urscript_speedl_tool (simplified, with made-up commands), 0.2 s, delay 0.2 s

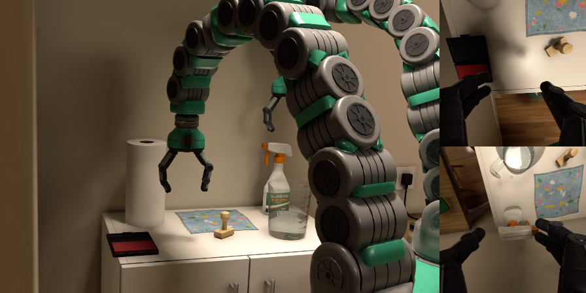R 202 213 1618, 0 100 0, -98 0 -19, 75, tips 0 -51 146, 12 42 147, -12 42 147. L -73 338 1350, 0 100 -1, 98 0 19, 75, tips 0 51 146, 12 -41 147, -12 -41 147. Camera 492, 1 17 99, 100 -5 0

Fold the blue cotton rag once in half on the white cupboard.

right: speedl(in_tool([0.035, 0.072, 0.064, -0.01, -0.02, 0.73]), a=5)
right: rq_move(165)
right: set_thumb([0.000, 0.027, 0.000])
right: set_index([0.000, -0.035, 0.000])
right: set_middle([0.000, -0.035, 0.000])
left: speedl(in_tool([0.064, 0.025, 0.058, 0.00, -0.02, 0.71]), a=5)
left: rq_move(165)
left: set_thumb([0.000, -0.027, 0.000])
left: set_index([0.000, 0.034, 0.000])
left: set_middle([0.000, 0.039, 0.000])
